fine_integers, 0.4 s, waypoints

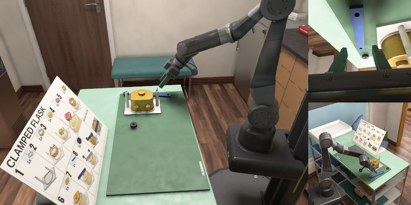R 517 -125 87, 57 4 -82, -7 100 0, 50. Base. Camera 353 864 652, 17 -81 -56, -98 -19 -2
51674,-12523,8741,-942,25323,253,4995,0,0,0

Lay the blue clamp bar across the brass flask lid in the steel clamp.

55185,-12260,2460,-943,25323,254,4995,9,22,-4
